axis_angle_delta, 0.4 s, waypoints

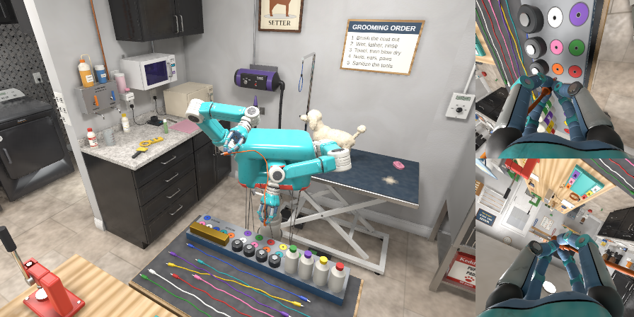R 444 -216 1386, 79 -44 -42, 56 80 22, 2, tips 0 0 121, 13 0 122, 0 15 123, -6 0 125. L 502 -41 1071, 40 -18 -90, -88 -34 -33, 4, tips 0 2 122, 12 0 121, 0 -16 122, -6 0 122. Base. Camera 1474 -57 1923, -87 -10 -48, -11 99 -1

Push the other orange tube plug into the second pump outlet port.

right position: -0.7 0.1 -7.8; rotation: 0.78 -0.05 -0.62 27.6; gripper: 0.0; thumb: 0.0 2.2 -1.8; index: -3.3 0.0 -2.7; middle: -0.3 -3.4 -2.7; ring: 3.8 0.0 -3.6
left position: 1.6 2.1 -2.1; rotation: 0.21 0.61 -0.77 4.6; gripper: 0.0; thumb: 0.0 -3.0 -2.9; index: -3.3 -0.7 -2.8; middle: -0.5 4.2 -4.5; ring: 3.9 0.0 -4.6
base: 0.0 0.0 0.0
